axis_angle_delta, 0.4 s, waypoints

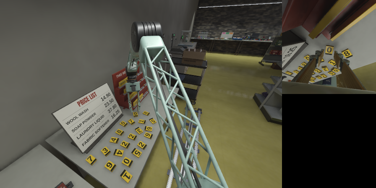R 785 -74 55, -43 8 -90, -18 -98 0, 48. Base. Head -23 32. Camera 62 175 689, 78 -33 -53, -39 -92 0

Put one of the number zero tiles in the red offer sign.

position: 0.0 -0.1 -2.3; rotation: -0.03 -0.13 -0.99 0.9; gripper: 4.8
